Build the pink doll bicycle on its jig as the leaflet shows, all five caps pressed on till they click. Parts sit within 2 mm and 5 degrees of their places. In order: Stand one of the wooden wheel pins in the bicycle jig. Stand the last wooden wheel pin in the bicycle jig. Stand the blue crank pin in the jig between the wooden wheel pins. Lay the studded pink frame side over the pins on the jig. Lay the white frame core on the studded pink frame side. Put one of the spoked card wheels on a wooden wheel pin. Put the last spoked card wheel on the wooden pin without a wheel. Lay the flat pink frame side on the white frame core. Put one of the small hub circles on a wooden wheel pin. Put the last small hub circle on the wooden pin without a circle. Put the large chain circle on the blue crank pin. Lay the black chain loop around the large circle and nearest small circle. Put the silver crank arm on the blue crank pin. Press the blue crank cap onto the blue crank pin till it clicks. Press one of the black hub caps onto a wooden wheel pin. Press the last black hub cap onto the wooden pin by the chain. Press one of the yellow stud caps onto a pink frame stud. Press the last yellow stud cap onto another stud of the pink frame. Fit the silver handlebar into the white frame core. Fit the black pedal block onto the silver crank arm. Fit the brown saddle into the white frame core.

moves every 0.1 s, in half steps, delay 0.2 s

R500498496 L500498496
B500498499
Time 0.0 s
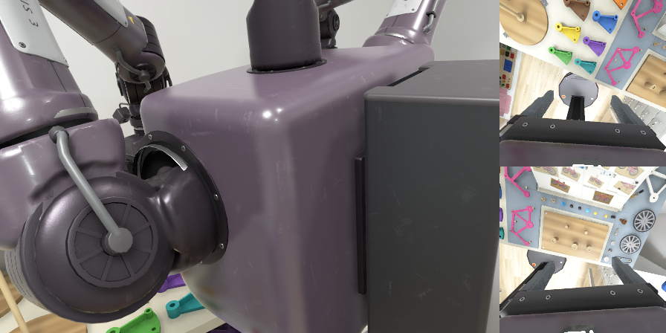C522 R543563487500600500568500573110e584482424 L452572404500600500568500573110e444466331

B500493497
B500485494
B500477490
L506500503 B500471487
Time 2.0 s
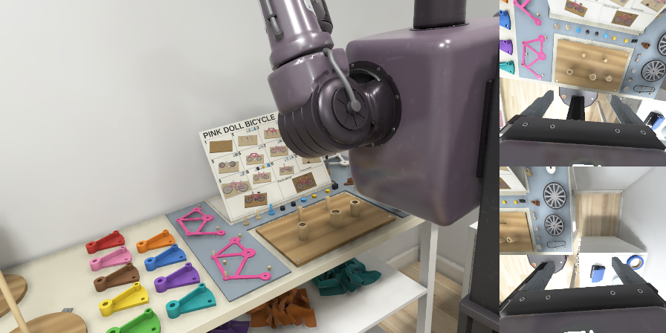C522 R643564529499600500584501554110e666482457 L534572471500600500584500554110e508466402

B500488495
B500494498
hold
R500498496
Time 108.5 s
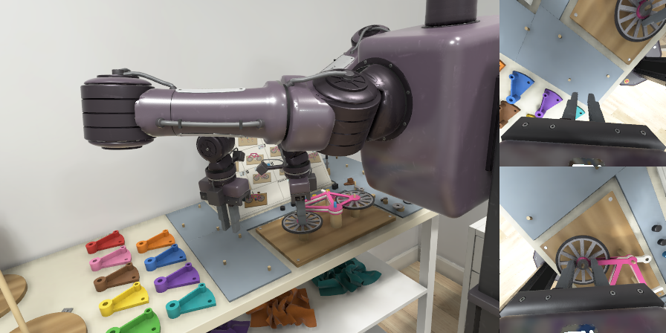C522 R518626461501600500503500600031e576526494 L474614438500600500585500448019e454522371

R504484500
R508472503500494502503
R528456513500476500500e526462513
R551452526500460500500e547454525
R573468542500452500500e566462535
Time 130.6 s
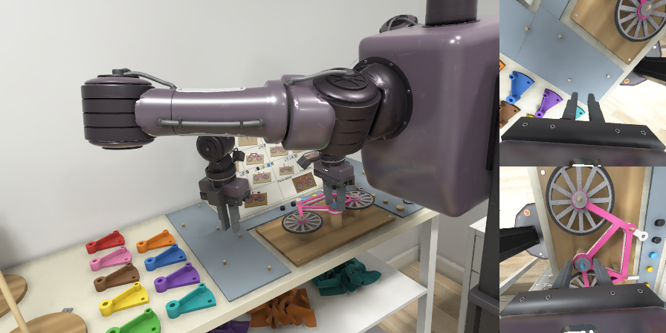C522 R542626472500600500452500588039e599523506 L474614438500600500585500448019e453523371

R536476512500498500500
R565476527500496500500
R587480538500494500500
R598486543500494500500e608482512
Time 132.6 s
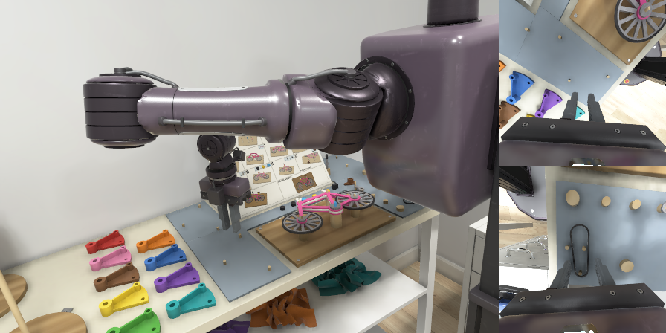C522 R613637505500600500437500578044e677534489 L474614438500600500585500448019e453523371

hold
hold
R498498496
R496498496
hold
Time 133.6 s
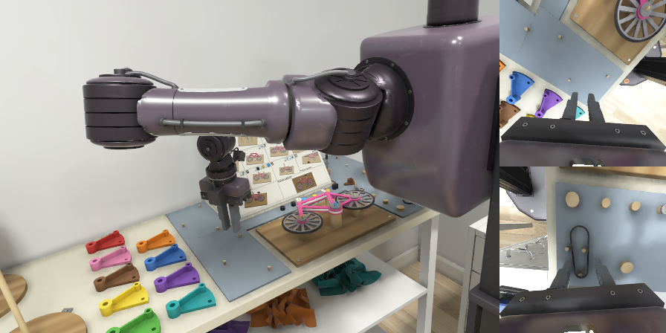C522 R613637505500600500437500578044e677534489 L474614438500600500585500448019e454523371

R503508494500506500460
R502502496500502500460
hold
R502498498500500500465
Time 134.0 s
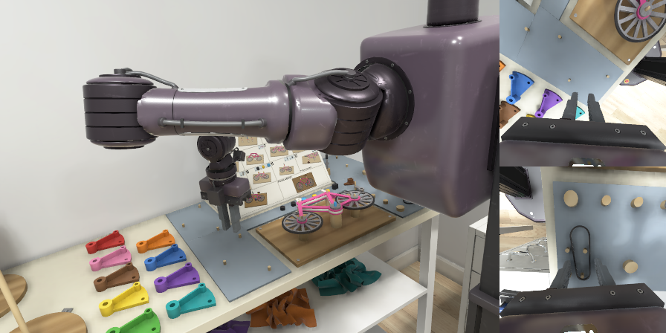C522 R613639504500600500441500581042e677535489 L474614438500600500585500448019e454523371

hold
hold
R500502500
R500500500
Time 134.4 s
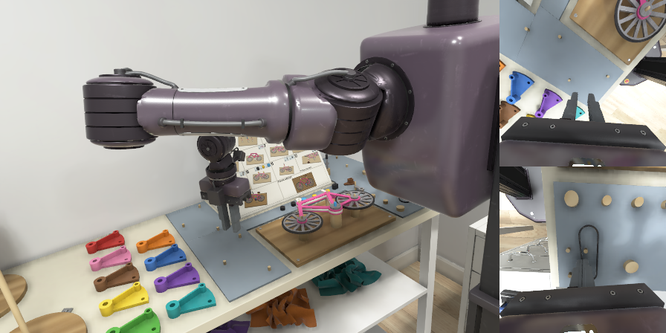C522 R613639504500600500441500581000e677535489 L474614438500600500585500448019e454523371

R500492500
R500482500
R500476498
R500474498
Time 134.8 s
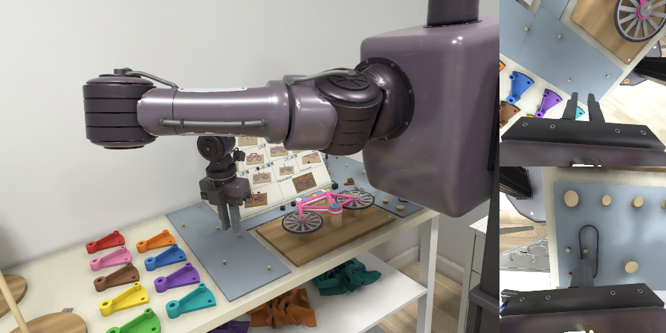C522 R613638504500600500441500581000e678534489 L474614438500600500585500448019e453523371

R500482498
hold
hold
hold
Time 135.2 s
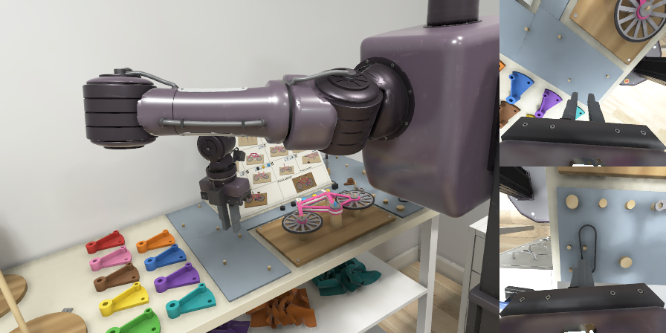C522 R613634504500600500441500581000e679534487 L474614438500600500585500448019e454523371

R492504501502502498540
R484510504504504496540
R482512504504504496540
R484510504504502498540
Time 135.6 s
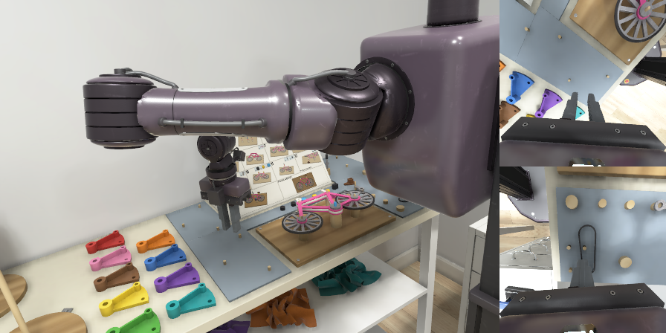C522 R612635504501600501442500581000e675534491 L474614438500600500585500448019e454523371

R490506501504502500535
hold
R502498498500500500500
hold
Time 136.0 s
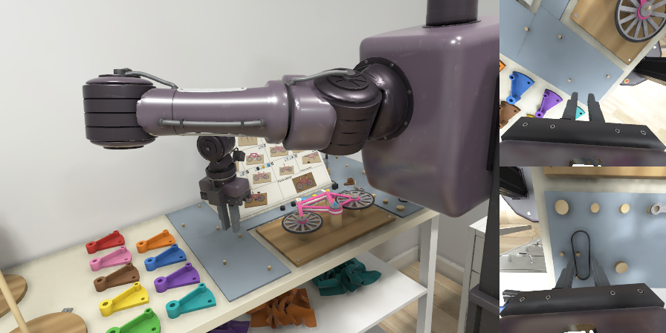C522 R609637505503600503443499582045e672534493 L474614438500600500585500448019e454523371

hold
hold
R500502498
R502506500502500498500
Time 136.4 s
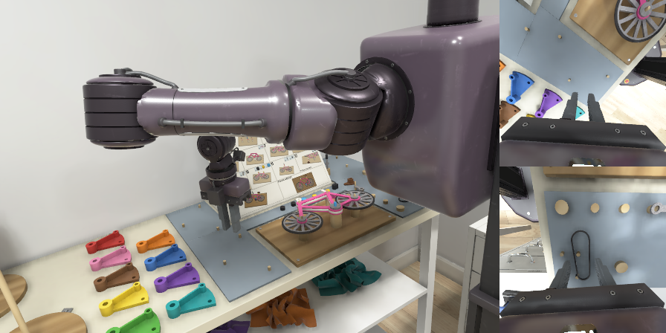C522 R609637505503600503443499582045e672533493 L474614438500600500585500448019e453523371

R504510500502500496500e485508512 Le498500504
R504510500500500496500
R502510500
R500510498500500498500
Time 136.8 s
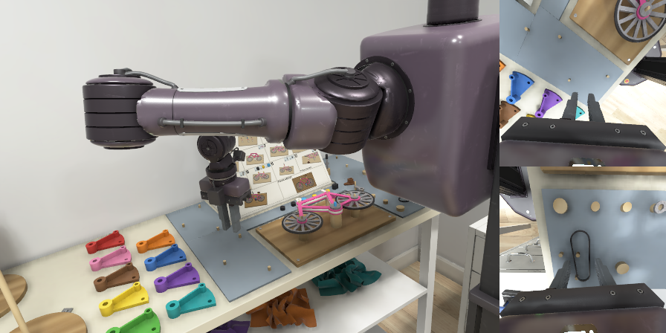C522 R609639506505600503443501582045e671534495 L474614438500600500585500448019e453523371

R502510498
hold
hold
hold
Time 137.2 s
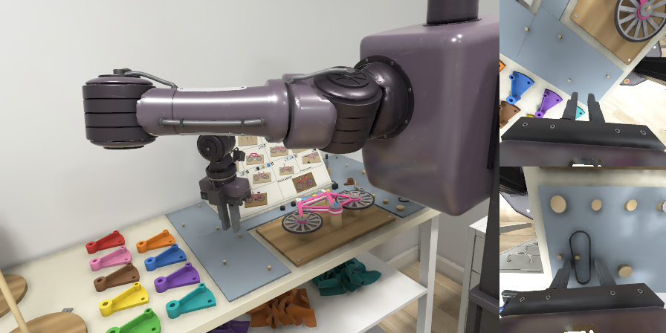C522 R609641506506600503443501582045e669535496 L474614438500600500585500448019e453523371

hold
R500500498500500500460
R500500498500500500460
R500498498500500500460
R502498498
R502498498502500500467
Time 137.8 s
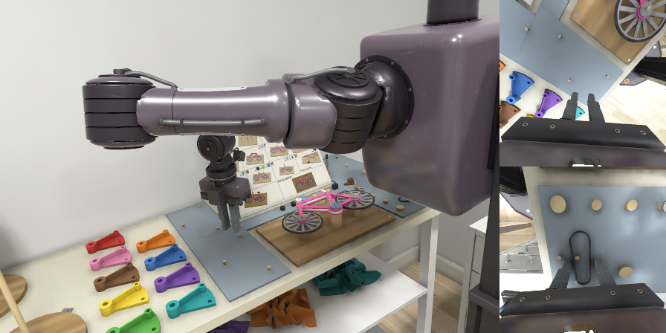C522 R609641506506600503443501582038e669535496 L474614438500600500585500448019e453523371

hold
hold
R500492500
R500482500
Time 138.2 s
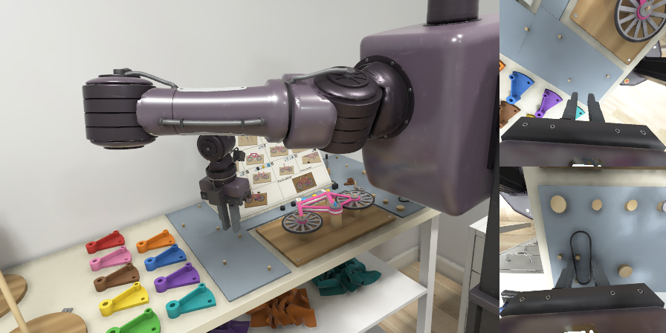C522 R609641506506600503443501582032e669535496 L474614438500600500585500448019e453523371

R500474498
R502472498
R502482498
hold
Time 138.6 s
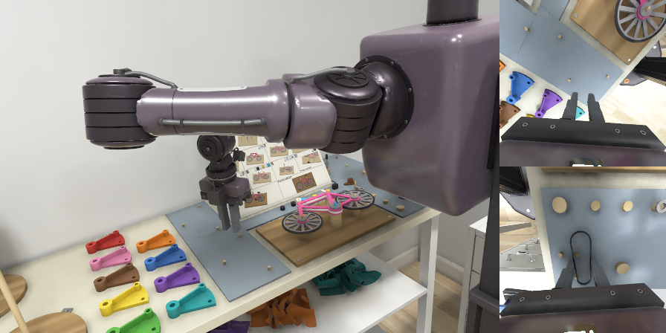C522 R609637506506600503443501582032e671534495 L474614438500600500585500448019e453523371

hold
hold
hold
hold
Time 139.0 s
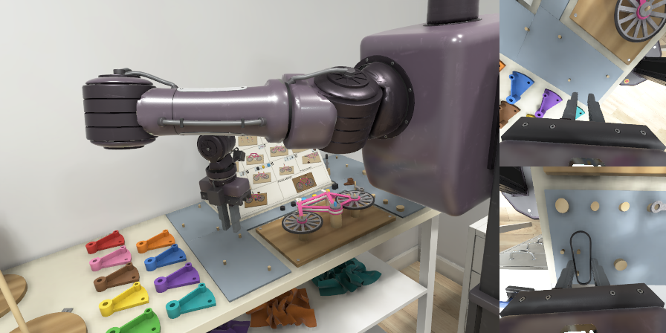C522 R609635506506600503443501582032e671534495 L474614438500600500585500448019e453523371

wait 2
R496472496498500502500
R483446490
R459436479
R436436467498502502500
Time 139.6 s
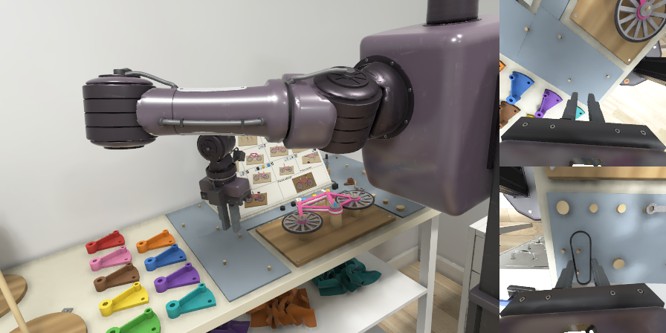C522 R608630505505600503443501582032e672533494 L474614438500600500585500448019e453523371

R419446461e429460546
R410458456498500502500e403452549
R406470454498500502500e394452544
R404478453e388458537
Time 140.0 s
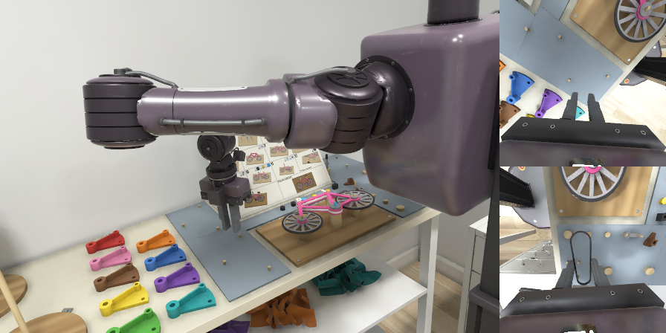C522 R591618497504600502444500583032e657525503 L474614438500600500585500448019e453523371

R404486453498500504500e386472527
R404498453e390488521
R406506454498500504500e393502512
R410512456e398506506
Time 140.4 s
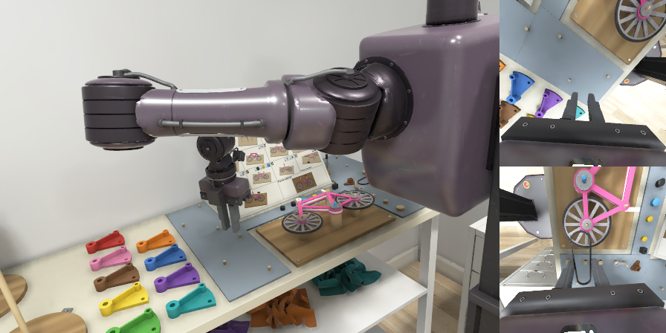C522 R569615487502600501444500583032e632519509 L474614438500600500585500448019e453523371

R427516464498502502500
R449518474
R477522489
R498526496
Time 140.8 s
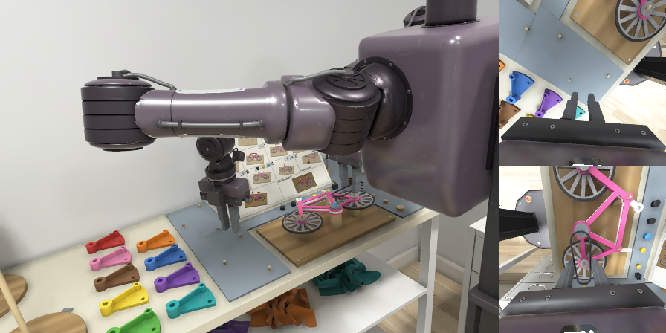C522 R552619479501600500445501584032e612521510 L474614438500600500585500448019e453523371

R504522500
R502514500500500502500
R502506500
R502504500
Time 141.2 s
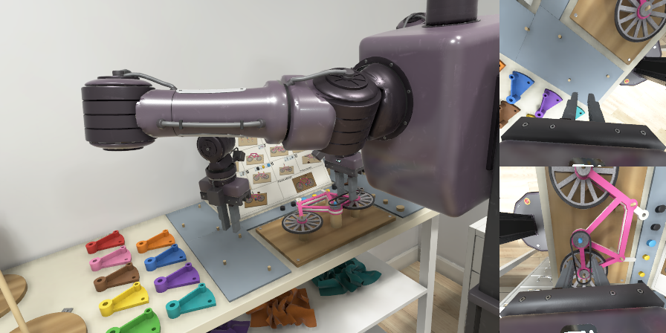C522 R551623479500600500445500584032e611524510 L474614438500600500585500448019e453523371

hold
hold
R504498500
hold
hold
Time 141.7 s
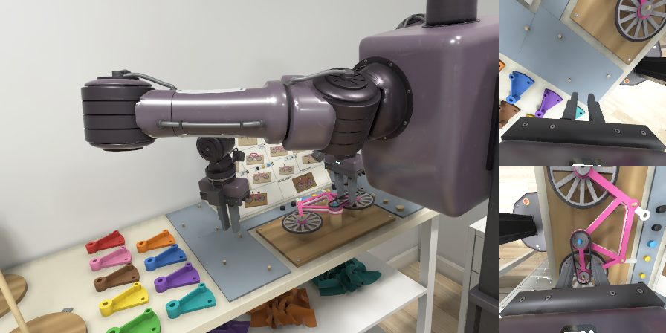C522 R551624479500600500445500584032e611524510 L474614438500600500585500448019e453523371

hold
hold
R504498500
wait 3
R502498500502498498500
R500496498505498491500e465480490
R500498498507500489500
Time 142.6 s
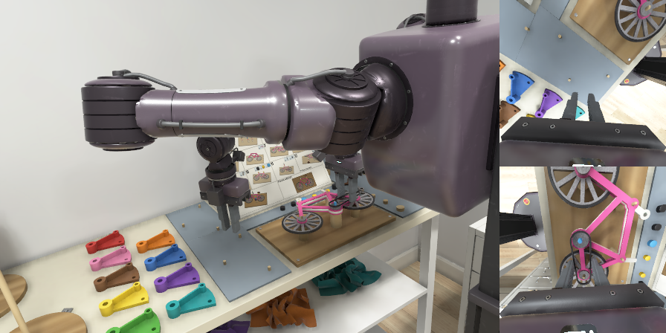C522 R552624479501600500445500583032e610524510 L474614438500600500585500448019e453523371

R500502498
R502506500
R506504501
R508502501498500504500
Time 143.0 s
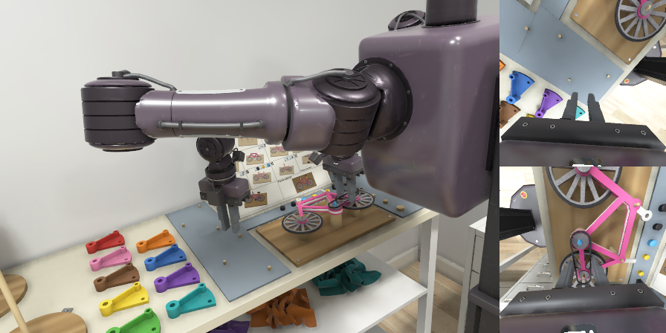C522 R551624478506600504445500583032e605522508 L474614438501600500585500448019e453523371

R506504499495500509500
R504506500495500509500
R502506498497500506500
hold
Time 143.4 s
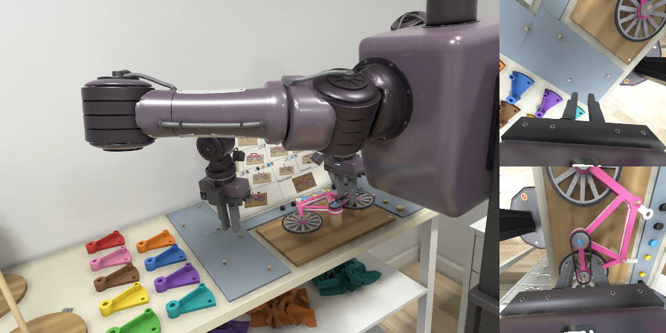C522 R552625479502600501445500583032e609523509 L474614438500600500585500448019e453523371

hold
R502500500
hold
R502500500
R502500500500500500510
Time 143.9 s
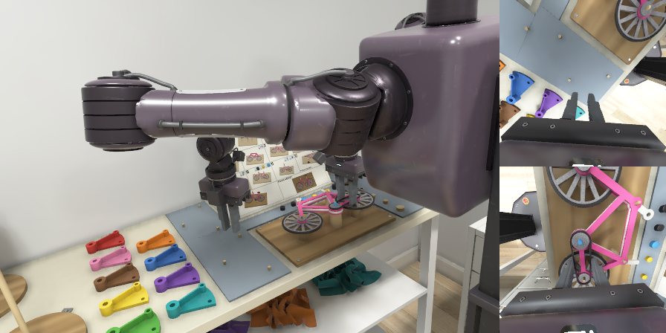C522 R552626479500600500445500583032e610524510 L474614438500600500585500448019e453523371

hold
hold
hold
R502494500
R502484498
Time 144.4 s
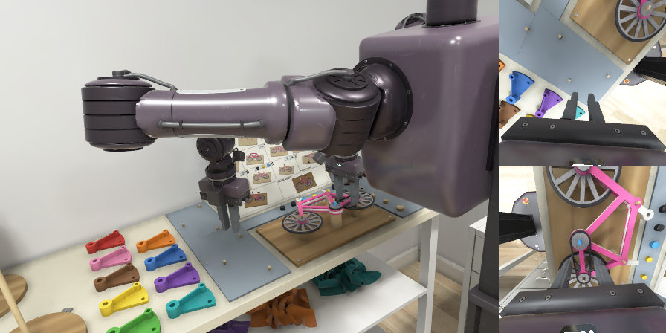C522 R552626479500600500445500583042e610524510 L474614438500600500585500448019e453523371

R507470507500510500476
R513456525500530500500
R519456542500546500500
R525472560500556500500e549488502
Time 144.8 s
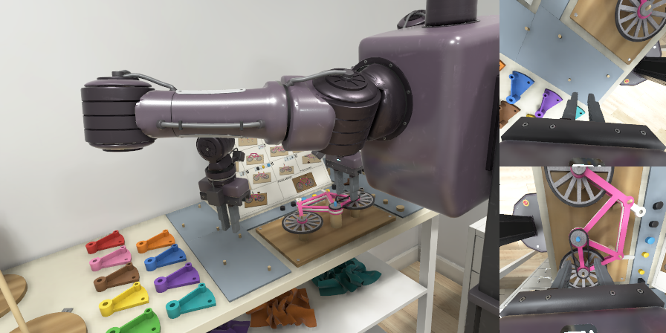C522 R552620481500600500454500589039e614521510 L474614438501600500585500448019e453523371

R528486569500558500500
R531494573500558500500
R531500573500558500500
R528500571500558500500
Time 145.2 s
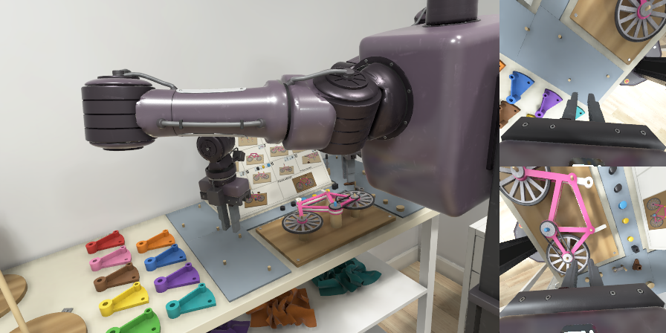C522 R558616496500600500496500600018e625520510 L474614438500600500585500448019e453523371

R531500573500560500500
R531500573500560500500e528502497
R528506569502558500500
R528516567502558500500
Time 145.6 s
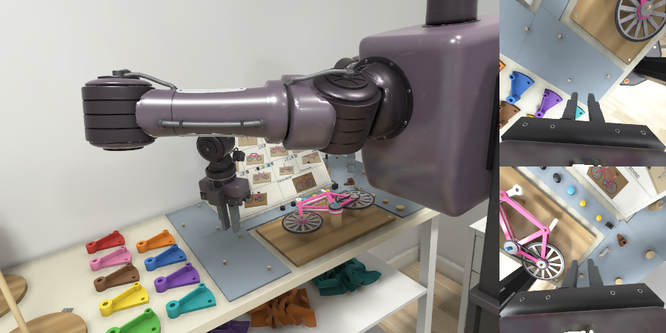C522 R564616512500600499541501591018e634522510 L474614438500600500585500448019e453523371

R525534558500558500500
R517554540500558500500
R508560519502550500500
R505550506502538500500
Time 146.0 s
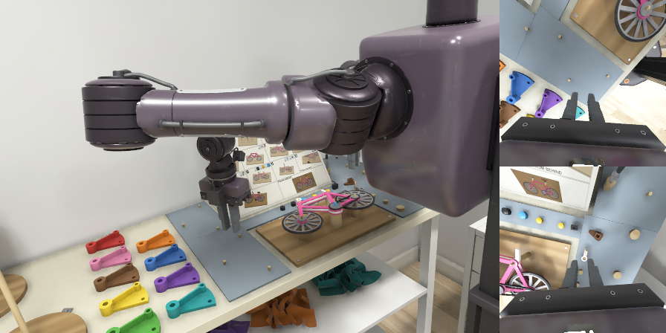C522 R569624525500600499577500564018e636527510 L474614438500600500585500448019e453523371

R502532498500524500500
R502514498500510500500
hold
R502498498
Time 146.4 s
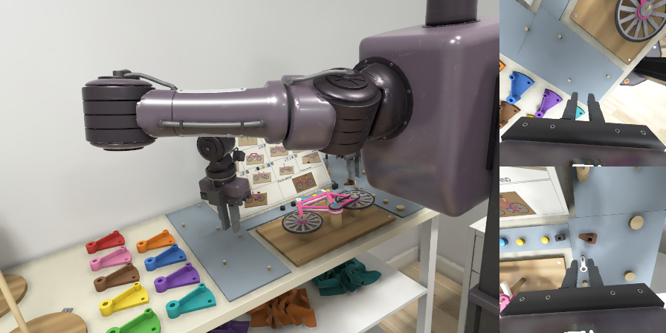C522 R569632526500600500588500548018e635532511 L474614438500600500585500448019e453523371

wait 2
R502512500500504500500
R504524500502510500500e492508503
R504526498e490508503
R502520498
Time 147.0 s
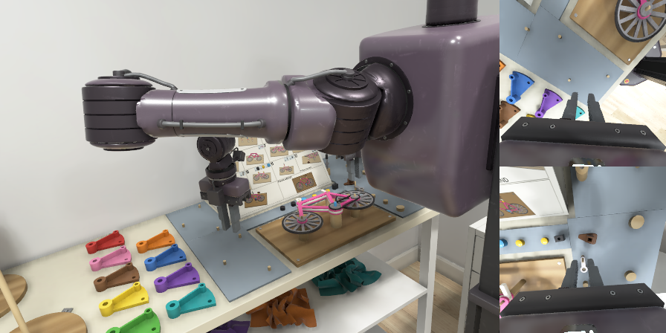C522 R570634526501600500589500546018e635533511 L474614438500600500585500448019e453523371

R502512498
hold
hold
R502498498500500500482
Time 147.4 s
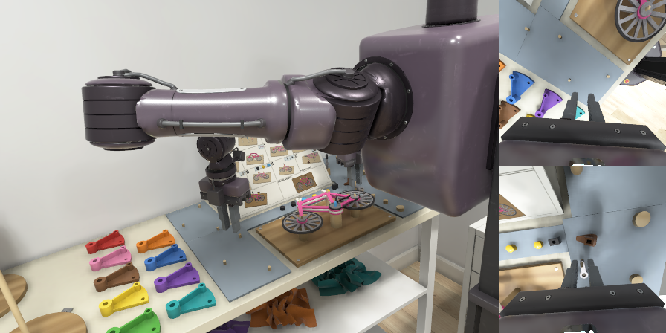C522 R570637526501600500590499544018e634534511 L474614438500600500585500448019e453523371

hold
hold
R500500500
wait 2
R502498498
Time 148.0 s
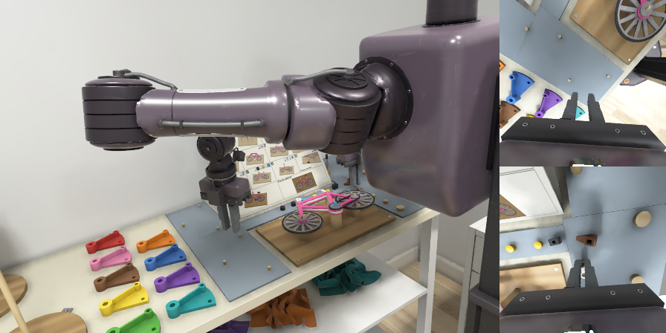C522 R570637526501600500590499544003e634534511 L474614438500600500585500448019e453523371

R502490498
R502482500
R502474498
R502472498
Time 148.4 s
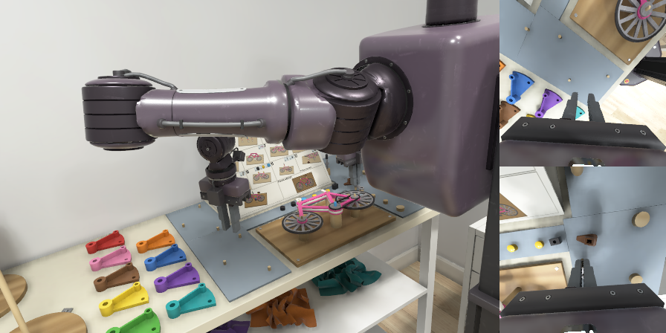C522 R570636526501600500590499544003e634533511 L474614438500600500585500448019e453523371

R502482500
hold
hold
R494488483500478500500
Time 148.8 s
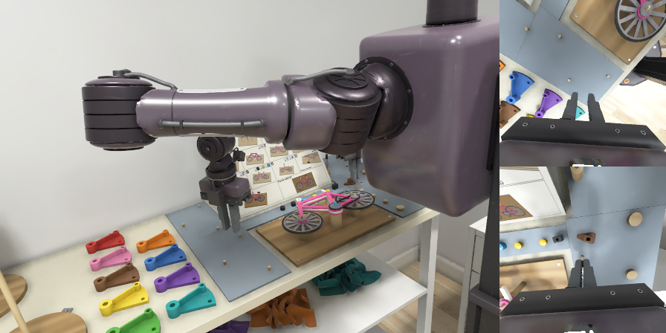C522 R570632526501600500590499544003e635532511 L474614438500600500585500448019e453523371

R488476467500456502500
R485472461500444500500e490478501
R487474461498438500500e482474500
R485476461498436500500
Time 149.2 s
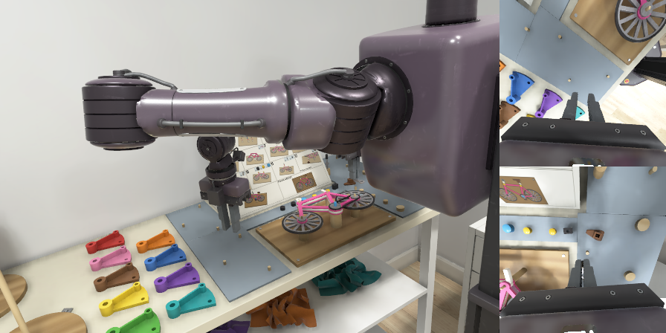C522 R567628520500600501574500567003e635529511 L474614438500600500585500448019e453523371

R485478459500436500500
R485478459500434500500
R485480459500436500500
R485480457500436500500
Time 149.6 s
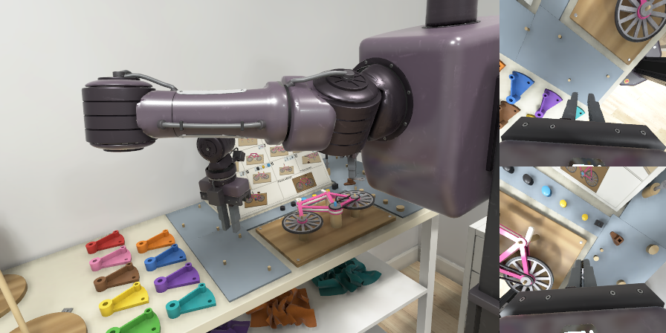C522 R564623512500600500532500595003e632525510 L474614438500600500585500448019e453523371

R485480457500436500500e476478499
R485482457498436500500e476478499
R485484457500436500500e476482499
R485486457500436500500e476484499
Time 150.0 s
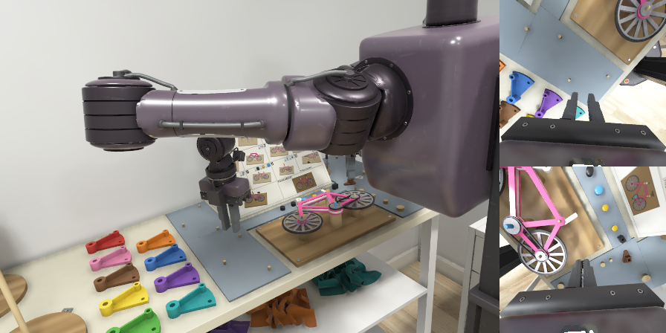C522 R560619503500600500483500599003e628520510 L474614438500600500585500448019e453523371

R485488457500436500500e471484497
R485488455500434500500e471484497
R485490455498436500500e467488496
R485492457498436500500e469486495
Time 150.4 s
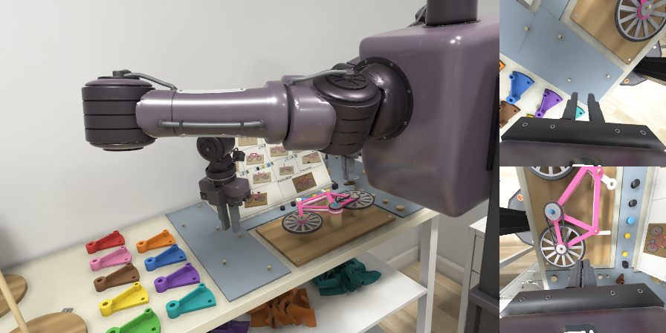C522 R556617493501600500437500578003e622517509 L474614438500600500585500448019e453523371

R485492455500436502500e467486494
R485494455500436502500e465488492
R483496456500436500500
R485498455500436500500
